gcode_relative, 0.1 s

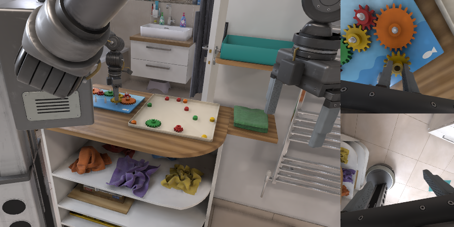R 476 -436 414, 0 0 -100, 0 -100 0, 110. L 247 537 61, 0 0 -100, 9 -100 0, 21. Base. Camera 140 -755 619, 28 85 -45, 96 -28 6

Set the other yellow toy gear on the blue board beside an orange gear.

T2 G91 G1 X0.2 Y0.1 Z-2.4 A0.0 B0.0 C0.0 S12.5
